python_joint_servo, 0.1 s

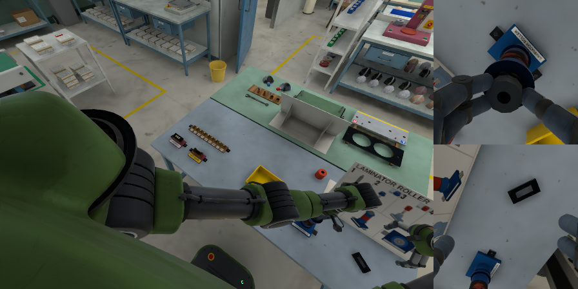R joints 34 16 94 35 -89 123, 535 -454 1081, 0 1 -100, -88 -48 0, 100, tips 0 -59 145, 12 58 146, -12 58 146. L joints -46 49 31 -6 -111 -9, 508 -206 1029, 9 -11 -99, -57 81 -14, 25, tips 0 22 145, 12 -20 146, -12 -20 146. Torso joints 832. Base. Camera 94 40 1829, 48 33 -81, 56 -83 0
right.servo_j([0.600, 0.277, 1.643, 0.615, -1.558, 2.154])
right.gripper.move(0.100)
right.move_thumb(0.000, -0.059, 0.145)
right.move_index(0.012, 0.058, 0.146)
right.move_middle(-0.012, 0.058, 0.146)
left.servo_j([-0.799, 0.857, 0.540, -0.096, -1.940, -0.160])
left.gripper.move(0.025)
left.move_thumb(0.000, 0.022, 0.145)
left.move_index(0.012, -0.020, 0.146)
left.move_middle(-0.012, -0.020, 0.146)
torso.move(0.832)
base.move(0.000, 0.000, 0.000)

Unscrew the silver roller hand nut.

right.servo_j([0.600, 0.279, 1.640, 0.614, -1.557, 2.155])
left.servo_j([-0.754, 0.843, 0.569, 0.276, -1.900, 0.522])
left.gripper.move(0.010)
left.move_thumb(0.000, -0.001, 0.136)
left.move_index(0.012, -0.003, 0.141)
left.move_middle(-0.012, -0.005, 0.140)
